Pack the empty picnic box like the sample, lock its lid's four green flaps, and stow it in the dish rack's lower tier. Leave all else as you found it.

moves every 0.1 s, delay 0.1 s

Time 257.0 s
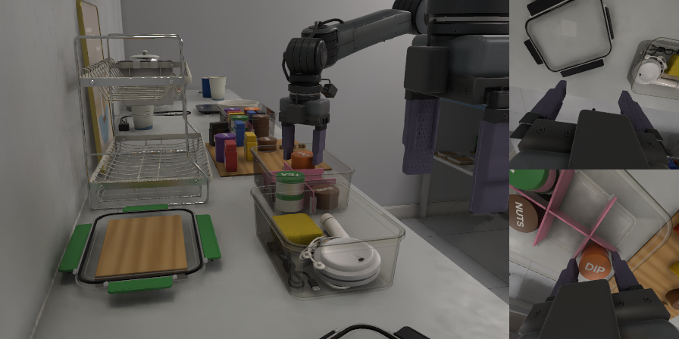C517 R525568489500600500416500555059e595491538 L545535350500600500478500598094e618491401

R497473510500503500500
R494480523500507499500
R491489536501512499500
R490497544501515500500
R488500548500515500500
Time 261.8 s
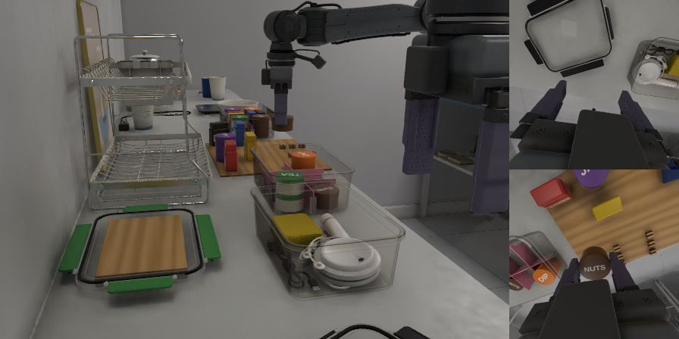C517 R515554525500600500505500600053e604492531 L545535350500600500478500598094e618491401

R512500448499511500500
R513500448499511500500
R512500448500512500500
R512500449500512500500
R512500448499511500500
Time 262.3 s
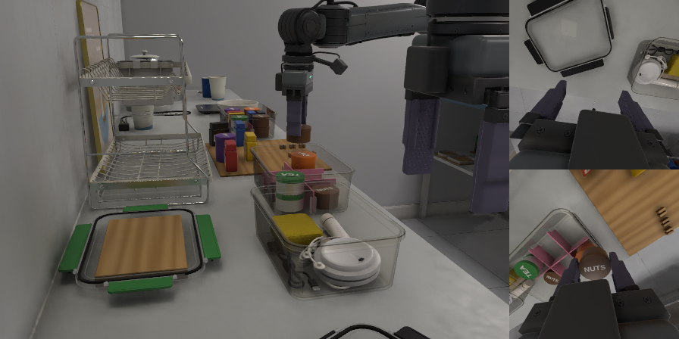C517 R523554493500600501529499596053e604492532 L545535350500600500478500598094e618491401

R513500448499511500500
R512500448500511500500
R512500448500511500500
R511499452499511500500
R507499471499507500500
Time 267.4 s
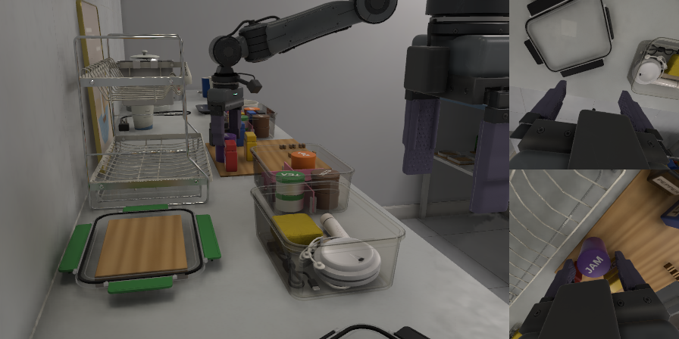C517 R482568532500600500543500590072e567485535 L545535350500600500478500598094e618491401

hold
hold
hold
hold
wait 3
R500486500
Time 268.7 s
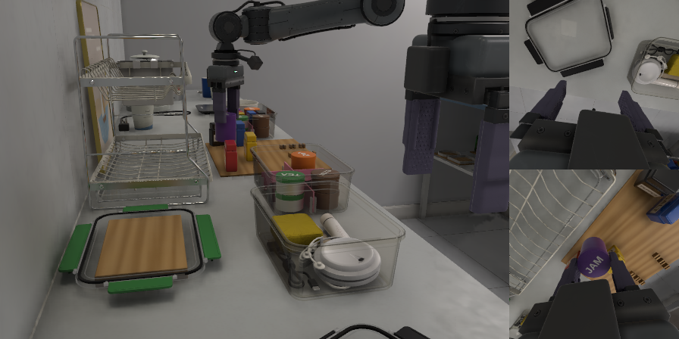C517 R482552531500600500543500590053e571487533 L545535350500600500478500598094e618491401

R522491464500503500500
R525498458500503500500
R526500456500503500500
R526500456500504500500
R527500455500504499500
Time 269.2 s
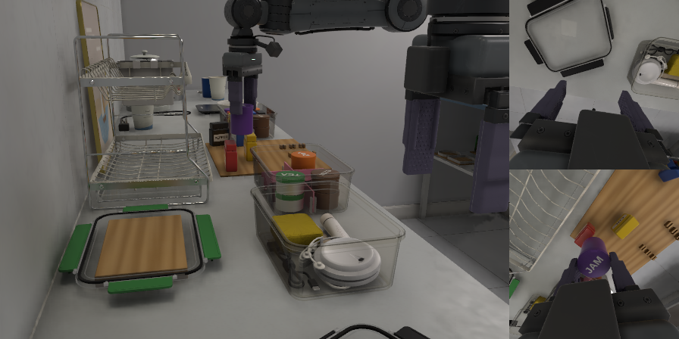C517 R494546512499600500548500588053e583490527 L545535350500600500478500598094e618491401

R527500455500503499500
R527500456500503500500
R525500460500503500500
R515500475499502500500
hold
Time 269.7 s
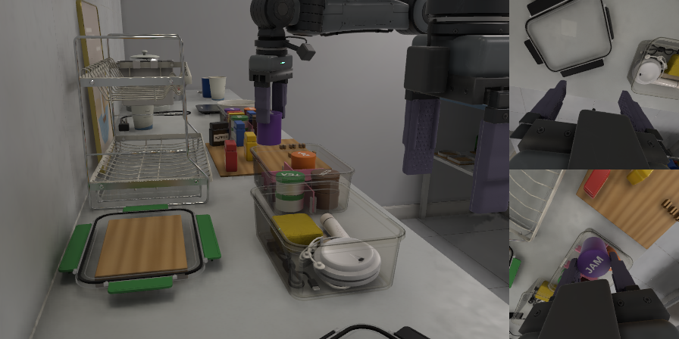C517 R509546488500600501554499584053e591491526 L545535350500600500478500598094e618491401

hold
hold
R500512500
R499525500
R499530500
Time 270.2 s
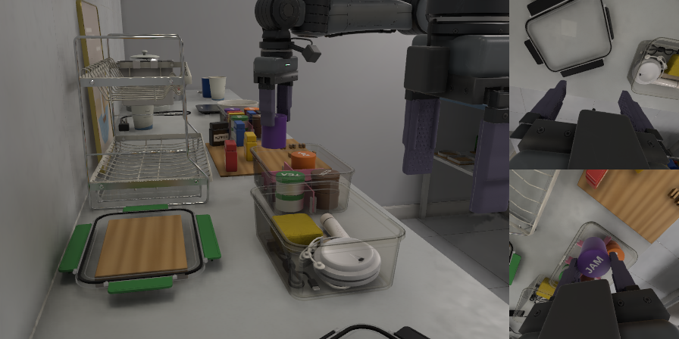C517 R510548486500600500554500584053e592491526 L545535350500600500478500598094e618491401

R499529500
R501528500
R501525500
R500519500
R499513500500501500510
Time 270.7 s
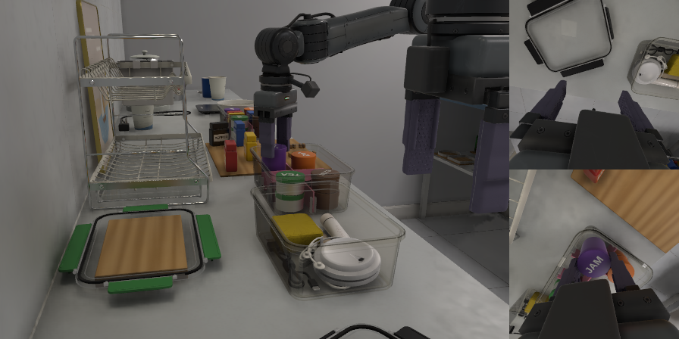C517 R511565486500600500554500584053e589491526 L545535350500600500478500598094e618491401

R499507500500501500506
hold
hold
hold
hold
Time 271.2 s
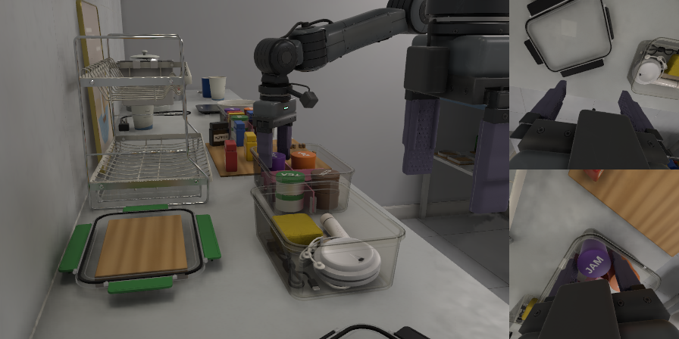C517 R510568486500600500555500584063e588491526 L545535350500600500478500598094e618491401

hold
hold
R501485500
R500471502500499500509
R497472510500495500500
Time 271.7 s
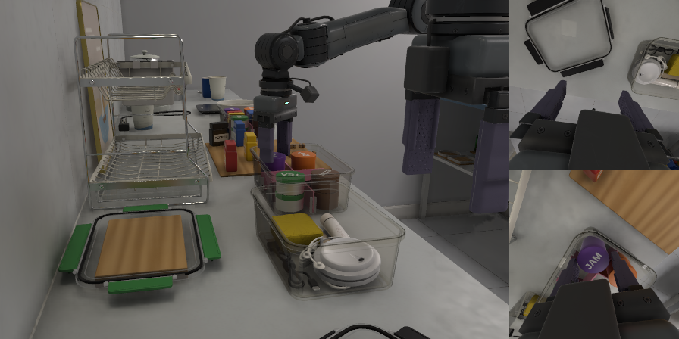C517 R510564486500600500555500584059e589491526 L545535350500600500478500598094e618491401

R494479520501491500500
R492489530501487500500
R490498537500485500500
R489501540500483500500
R489501540500483500500
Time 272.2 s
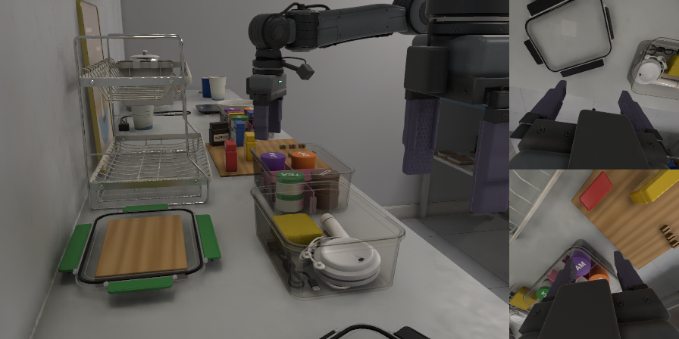C517 R507556498500600500538500592068e591491529 L545535350500600500478500598094e618491401

R489500540500483500500
R489500540500483500500
R489501540500483500500
R490501540501483500500e486497511
R490500539501483500500
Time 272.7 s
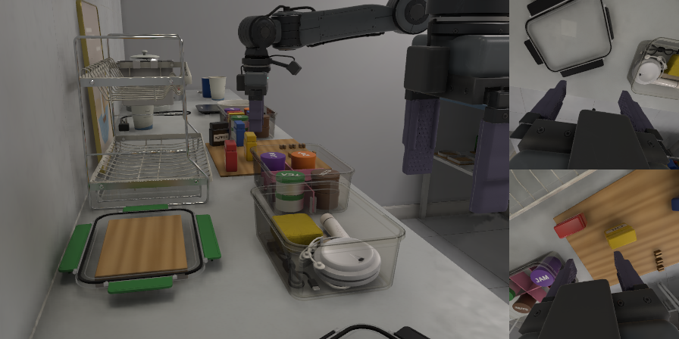C517 R500557523500600500502500600068e588491532 L545535350500600500478500598094e618491401

R490500537500484500500
R494500522500491500500
R498500507500497500500
hold
hold
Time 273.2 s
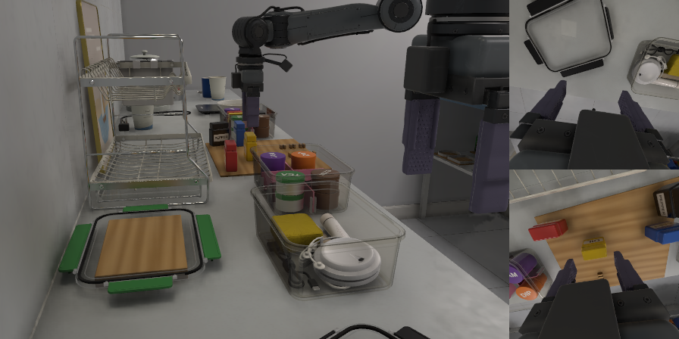C517 R496557535500600500483500599068e583490536 L545535350500600500478500598094e618491401

R499512500
R499523500
R500522501
R500516501500500500500
R500509500
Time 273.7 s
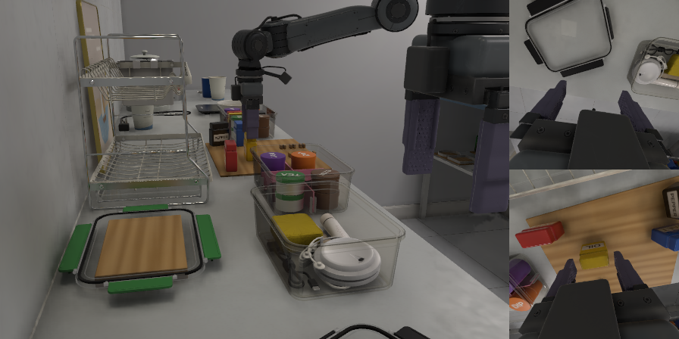C517 R496565535500600500483500599068e581489540 L545535350500600500478500598094e618491401

hold
hold
R500500499500500500476
hold
hold
hold
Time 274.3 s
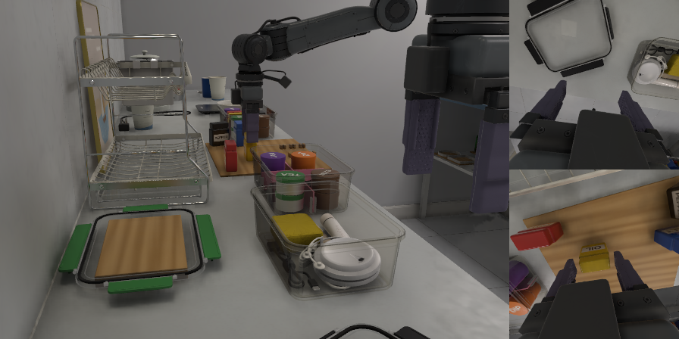C517 R496567535500600500483500599068e581489541 L545535350500600500478500598094e618491401

hold
hold
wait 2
R500486500
R500471500
R500462500
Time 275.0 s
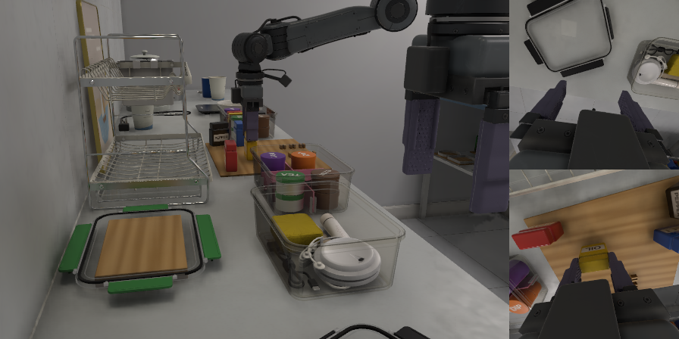C517 R496566535500600500483500599049e581489540 L545535350500600500478500598094e618491401

R500460498500501500500
R502466489500506500500
R505477479500513499500
R508489469500520499500
R509497462500524500500
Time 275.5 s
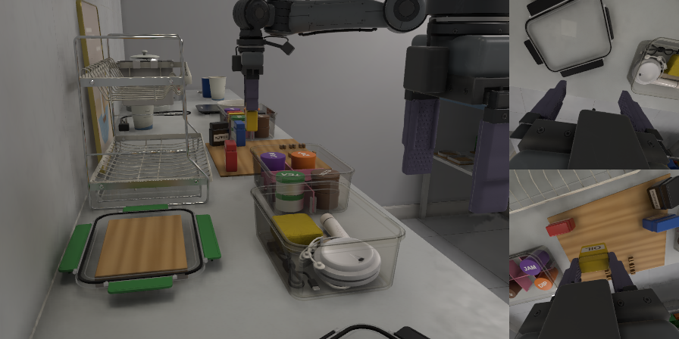C517 R497546530500600500493500600049e585490528 L545535350500600500478500598094e618491401

R511500459500526500500
R510500459500526500500
R510500459500526500500
R510500459500526500500
R510500458500526500500
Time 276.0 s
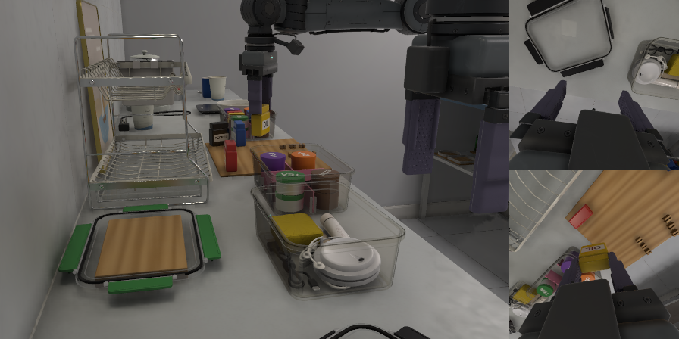C517 R502545511500600500536500593049e591491526 L545535350500600500478500598094e618491401

R510500459500526501500
R510500459500526501500
R510500459499526500500
R509500459499526500500
R510500459500526500500
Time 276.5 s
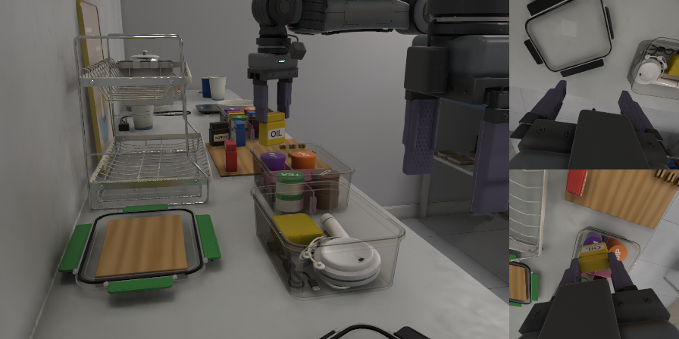C517 R509545486500600501580500560049e590491525 L545535350500600500478500598094e618491401

R510500459500526500500
R509500462500524500500
R505499477500514500500
R502499493499505500500
R500500500
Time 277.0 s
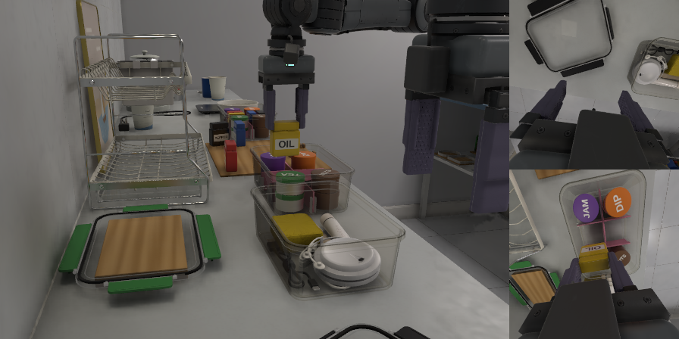C517 R514545466500600501598500521049e586490521 L545535350500600500478500598094e618491401

hold
R500502500
R500512500
R501524500
R501530500
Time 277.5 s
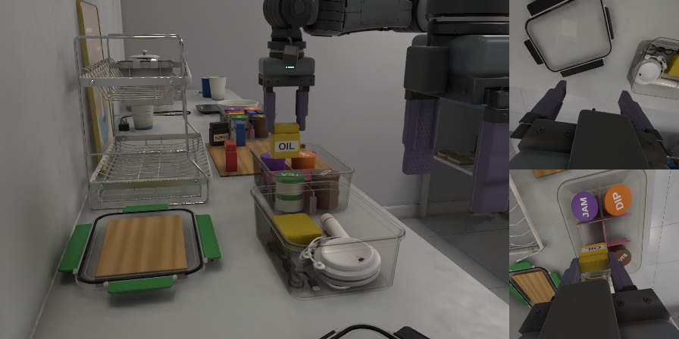C517 R514546466500600500598500520049e586490520 L545535350500600500478500598094e618491401

R500530500
R500528500
R500525500
R500520500e496499500
R499514500500499501510e496499501
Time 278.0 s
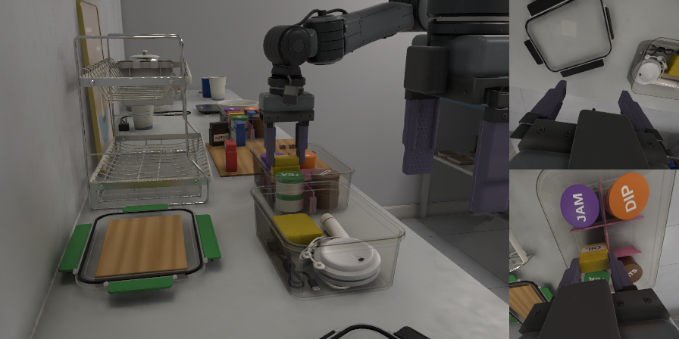C517 R515564466500600500598500520049e586489517 L545535350500600500478500598094e618491401

R499507501500499500505e498500500
Re500500499
hold
hold
hold
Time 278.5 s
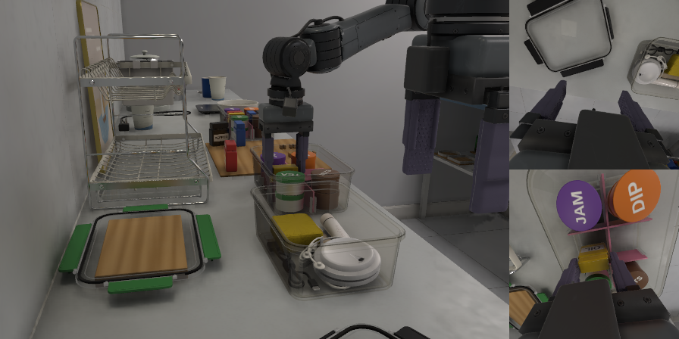C517 R514568466500600500598500521054e585489517 L545535350500600500478500598094e618491401

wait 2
R500485500
R499472501500499500513
R495473508500493500500
R491482515500486500500
R486491522500480500500
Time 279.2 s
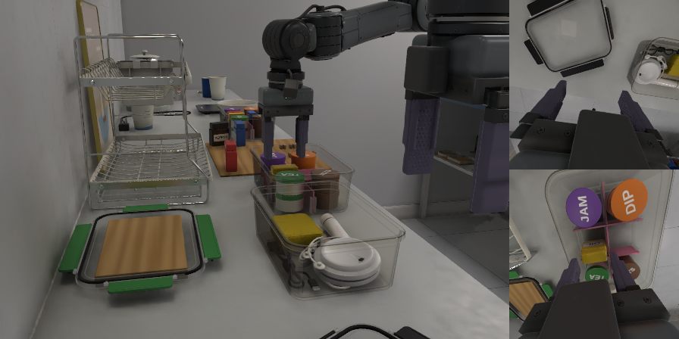C517 R514559467500600500597500526054e586490519 L545535350500600500478500598094e618491401

R484498527500476500500
R483500528500475500500
R483500527500475500500
R482500527500475500500
R483501528501475500500
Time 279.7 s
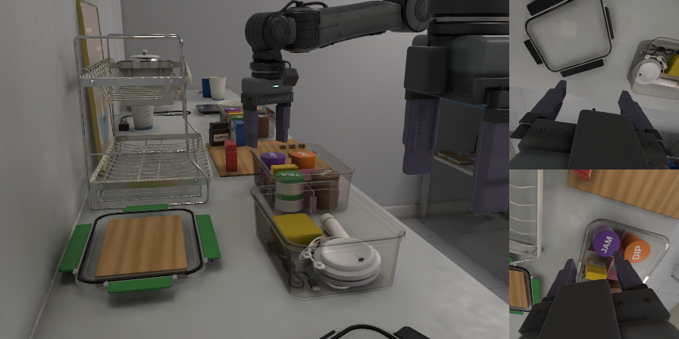C517 R505556481500600500576500565067e584490523 L545535350500600500478500598094e618491401

R483501529501474500500
R483500528500474500500
R483500527500475500500
R483501528500475500500
R483501528500475500500
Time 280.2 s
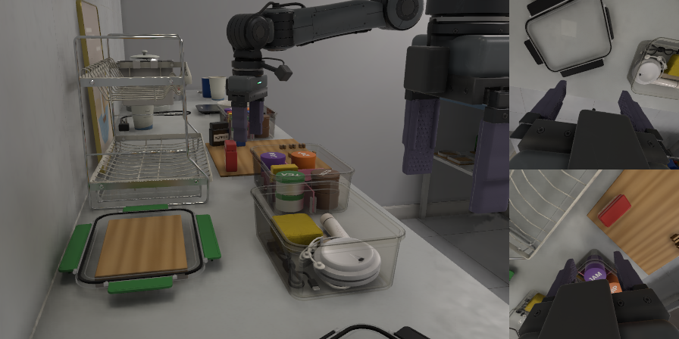C517 R495557496500600500536500593067e578488527 L545535350500600500478500598094e618491401

R483500528500475500500
R483500528500475500500
R484500526500476500500e478491515
R491500516500485500500
R497500505
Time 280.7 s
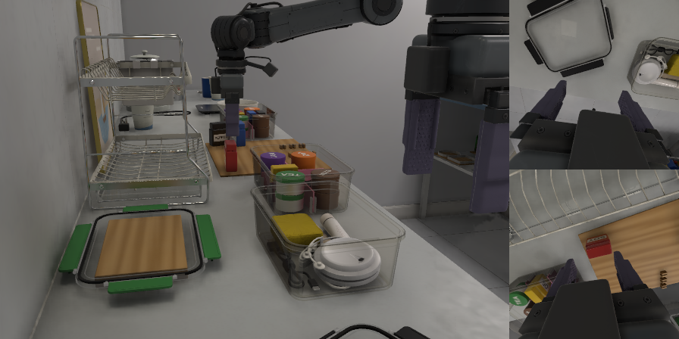C517 R486557511500600500489500599067e567485534 L545535350500600500478500598094e618491401

hold
hold
hold
hold
R500512500
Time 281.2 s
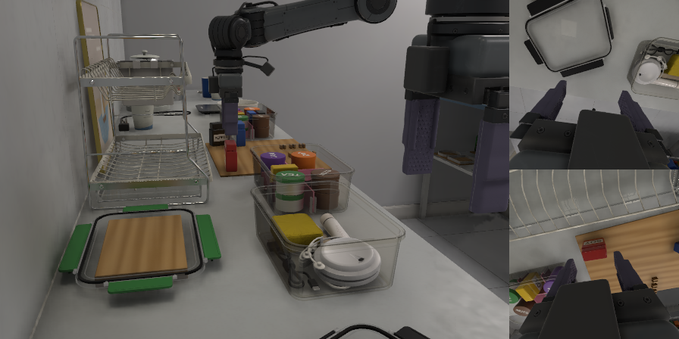C517 R485557513500600500485500599067e566484535 L545535350500600500478500598094e618491401

R500523501
R500522502
R500516500
R500508500
R500502500
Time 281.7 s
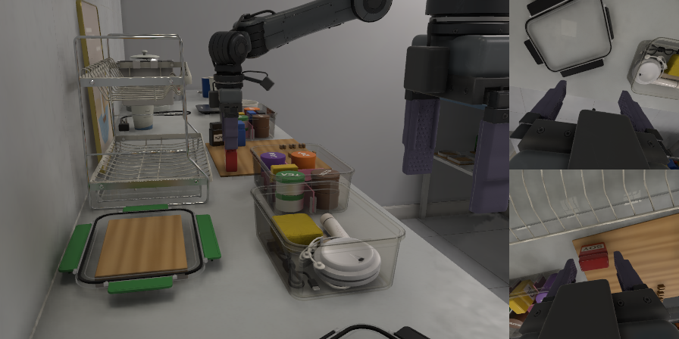C517 R485565513500600500485500599067e564483537 L545535350500600500478500598094e618491401

R500500500
R500500500500500500477
hold
R500500500
hold
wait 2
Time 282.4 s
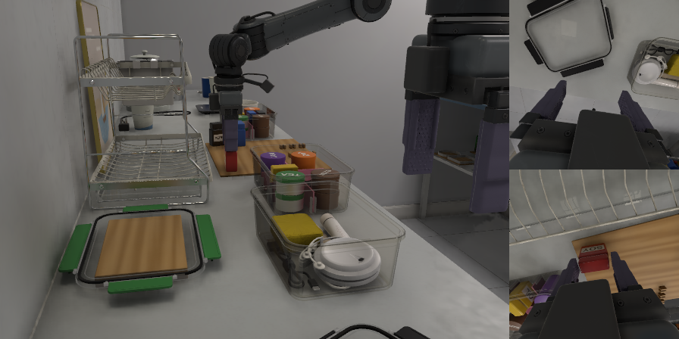C517 R485567513500600500485500599051e564483537 L545535350500600500478500598094e618491401

hold
hold
R500500500500500500494
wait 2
R500487499
R500472499
R500462499500500499500
R501459498500501499500
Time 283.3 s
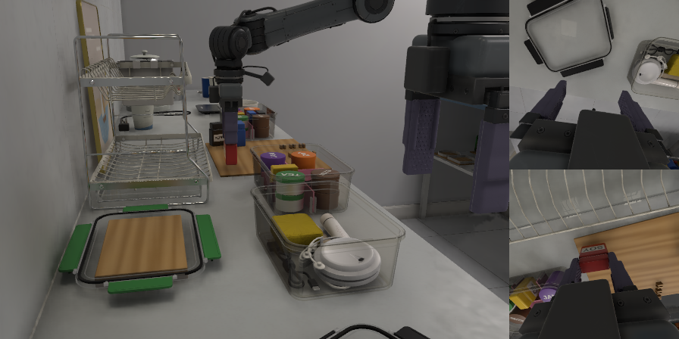C517 R485561513499600500485500599049e566484536 L545535350500600500478500598094e618491401

R504466494500506500500
R509478489500513500500
R513489483500520499500
R514496478500524499500
R515499476501525500500
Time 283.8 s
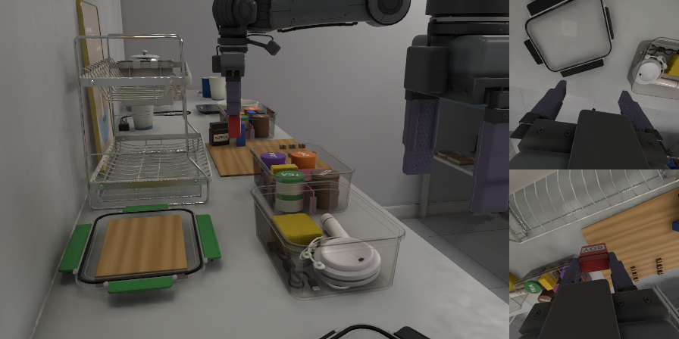C517 R488545508500600500504500600049e572487526 L545535350500600500478500598094e618491401

R516500476500526500500
R517500477500526500500
R516500477500525500500
R516500476500525500500
R516500476500526500500
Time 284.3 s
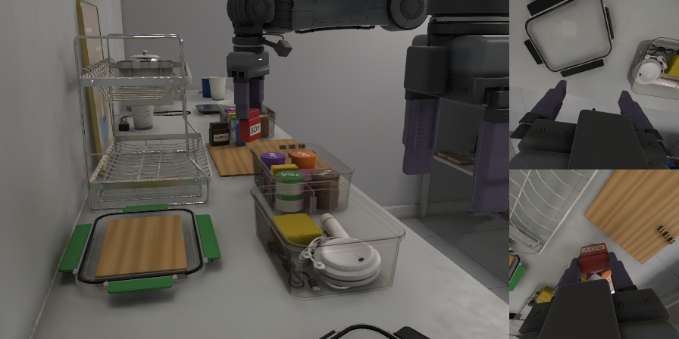C517 R497545495500600500551500586049e581489523 L545535350500600500478500598094e618491401

R516500476500526500500
R516500477500525500500
R516500477500525501500
R516500477500526500500
R516500477500526500500
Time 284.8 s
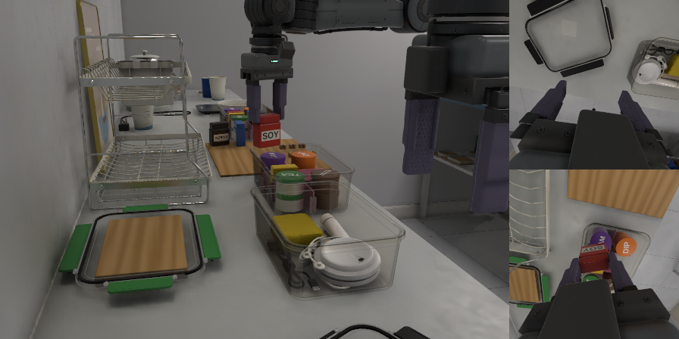C517 R507545482500600500586500551049e587490523 L545535350500600500478500598094e618491401

R514500478500523500500
R509500487500514500500
R503500496
hold
R500500500
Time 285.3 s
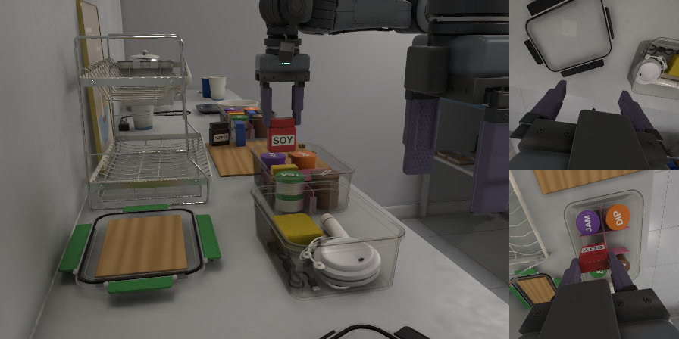C517 R513545474500600500598500521049e589491523 L545535350500600500478500598094e618491401

R500502500500500500500
R500512500
R500523501
R500529500
R500531500
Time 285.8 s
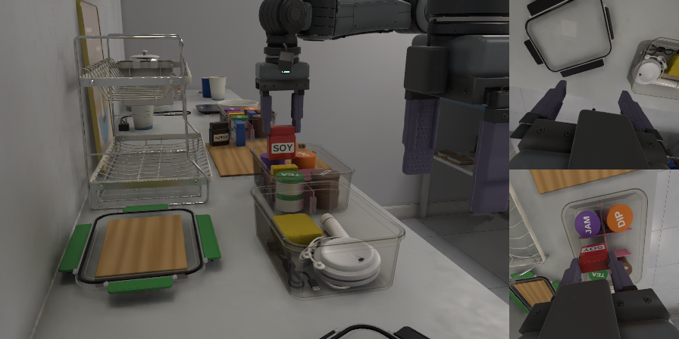C517 R513549474500600500598499521049e588491523 L545535350500600500478500598094e618491401

R500529500
R500525500
R500519500e495499501
R500513500500500500510
R500507501500500500505
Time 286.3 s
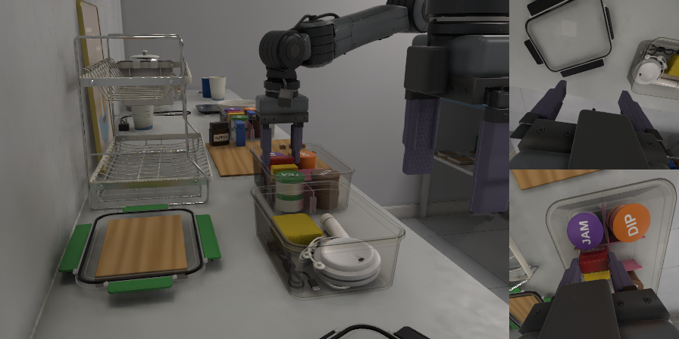C517 R513565474500600501598500521049e586490522 L545535350500600500478500598094e618491401

hold
hold
hold
hold
hold
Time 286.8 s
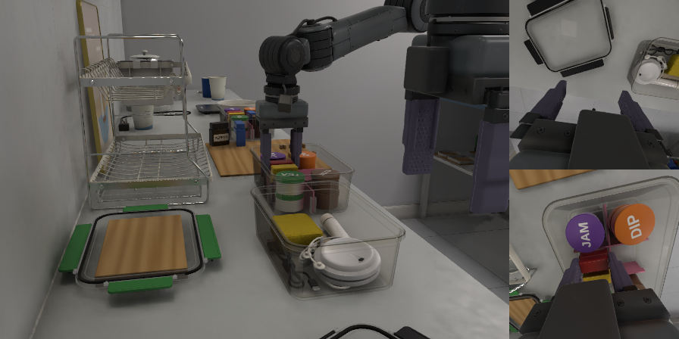C517 R513567474500600501598500521054e586490522 L545535350500600500478500598094e618491401

hold
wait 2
R499484500
R499470502499499500514
R496473516500493500500
R493484532500486500500
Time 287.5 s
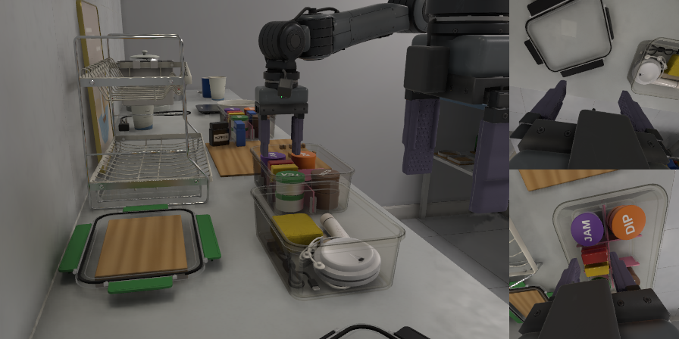C517 R512559475500600500597500523054e588490523 L545535350500600500478500598094e618491401

R489493545500481500500
R489499550500478500500
R488501551500477500500
R488501551500476500500
R488500551501476500500
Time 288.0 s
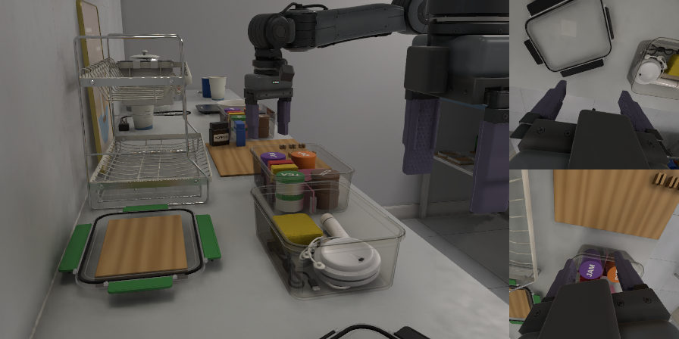C517 R506557500500600500581500559068e591491528 L545535350500600500478500598094e618491401

R488500551501477500500
R488501552500477500500
R488501551500477500500e484497513
R488500551500477500500
R487500552500477500500
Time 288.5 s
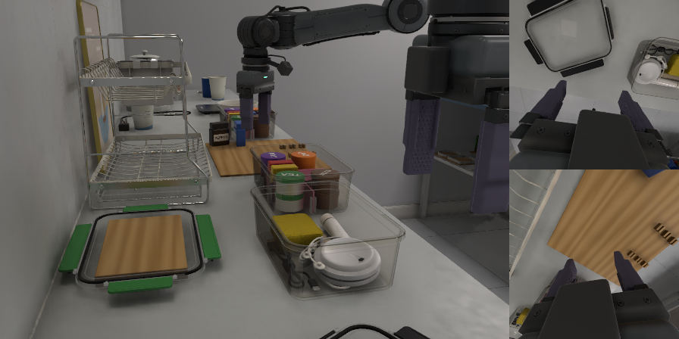C517 R500557526500600500551500586068e586490534 L545535350500600500478500598094e618491401

R488500551500477500500
R488500551501477500500
R488500551501477500500
R488500551500477500500
R488500551500477500500
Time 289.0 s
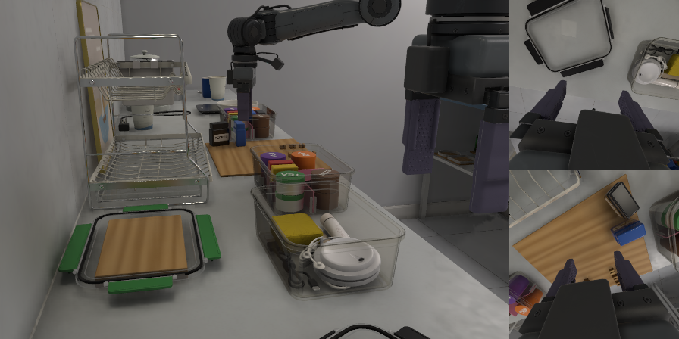C517 R492557554500600500508500600068e575486547 L545535350500600500478500598094e618491401

R489500548500478500500
R493500530500487500500
R498500509500496500500
hold
hold
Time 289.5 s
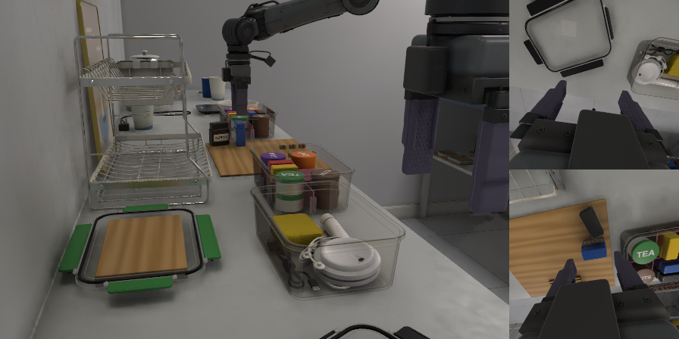C517 R488557573500600499478501598068e566478561 L545535350500600500478500598094e618491401

R499511500
R500523500
R500523500
R500516500
R500508500
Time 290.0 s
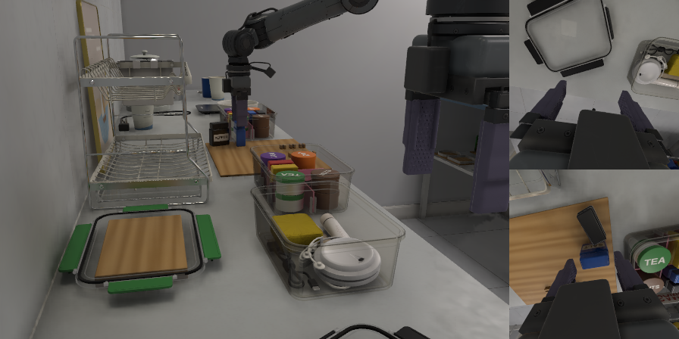C517 R488565573500600500478500598068e565477562 L545535350500600500478500598094e618491401

R500503500501500500500
hold
R500499500500500500476
hold
hold
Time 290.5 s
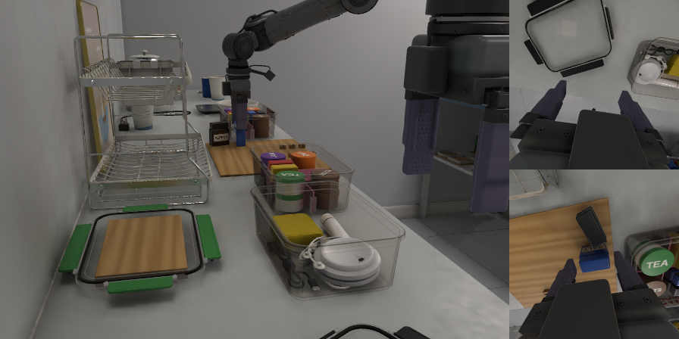C517 R488567573500600500479500598068e565477562 L545535350500600500478500598094e618491401

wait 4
R500500500500500500494
hold
hold
R500487499
R500472499
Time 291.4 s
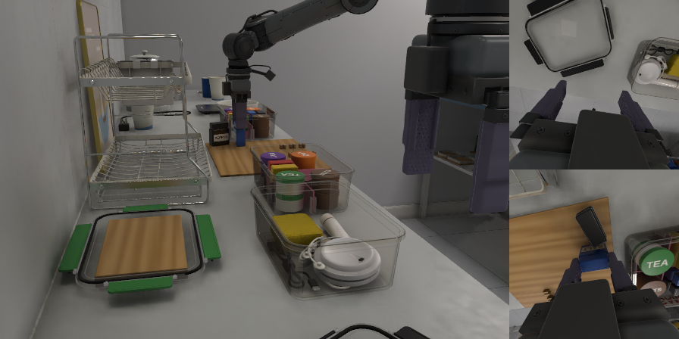C517 R488567573500600500479500598049e565477562 L545535350500600500478500598094e618491401

R499462500
R500459498
R503465488
R508477476e502513460
R513490463e512518449
